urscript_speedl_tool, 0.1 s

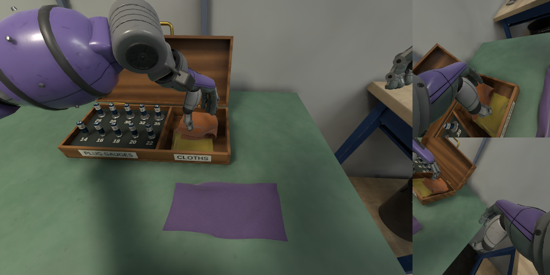R 342 143 246, -1 100 0, -27 -1 96, 46, tips 15 16 124, 21 78 125, 4 78 125, -12 77 122. L -13 263 326, 0 100 0, -63 0 -77, 64, tips 15 -8 124, 21 -86 125, 4 -87 125, -13 -88 121. Base. Head 3 46. Camera 393, 0 72 70, 100 0 0

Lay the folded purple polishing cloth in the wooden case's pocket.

speedl(in_tool([0.000, 0.000, 0.000, 0.00, 0.00, 0.00]), a=5) # right
rq_move(130) # right
set_thumb([0.000, 0.000, 0.000]) # right
set_index([0.000, 0.000, 0.000]) # right
set_middle([0.000, 0.000, 0.000]) # right
set_ring([0.000, 0.000, 0.000]) # right
speedl(in_tool([0.099, 0.059, 0.003, 0.01, -0.01, 0.65]), a=5) # left
rq_move(83) # left
set_thumb([0.000, 0.000, 0.000]) # left
set_index([0.000, 0.000, 0.000]) # left
set_middle([0.000, 0.000, 0.000]) # left
set_ring([0.000, 0.000, 0.000]) # left
set_base([0.000, 0.000, 0.00])
set_head([0.00, 0.00])
